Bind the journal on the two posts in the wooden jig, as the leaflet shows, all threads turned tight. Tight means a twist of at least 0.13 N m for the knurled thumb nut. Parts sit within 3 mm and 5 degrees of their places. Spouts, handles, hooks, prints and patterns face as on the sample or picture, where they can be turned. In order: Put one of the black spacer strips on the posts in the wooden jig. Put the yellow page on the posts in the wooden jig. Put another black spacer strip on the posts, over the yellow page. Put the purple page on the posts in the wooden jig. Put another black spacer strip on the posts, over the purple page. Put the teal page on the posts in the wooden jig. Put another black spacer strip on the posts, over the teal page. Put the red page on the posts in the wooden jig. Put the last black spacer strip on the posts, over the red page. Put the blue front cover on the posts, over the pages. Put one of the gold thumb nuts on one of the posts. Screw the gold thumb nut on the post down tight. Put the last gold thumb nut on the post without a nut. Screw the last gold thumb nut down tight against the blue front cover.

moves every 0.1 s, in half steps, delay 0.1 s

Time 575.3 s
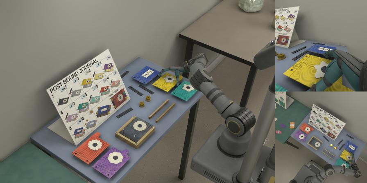C540 R555814643453572448421492560081t513478596i518601597m503601599e586762580

Rt500504502i500495503m500495503
hold
hold
Ri500501500m500499500
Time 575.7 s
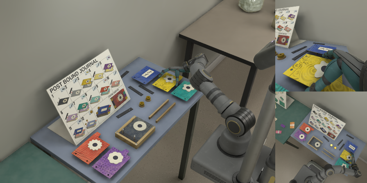C540 R555814643453572448421492560081t513482599i518595601m504595602e586762580

Rt500499500i499500500
Ri500499500m500499500
Rt500501500i500498501m500498501
Ri500498501
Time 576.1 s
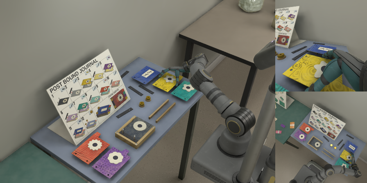C540 R555814643453572448421492560081t513482599i518594601m504595602e586762580

Rm500498501
Rt500501501m500498501
hold
Rt500501501
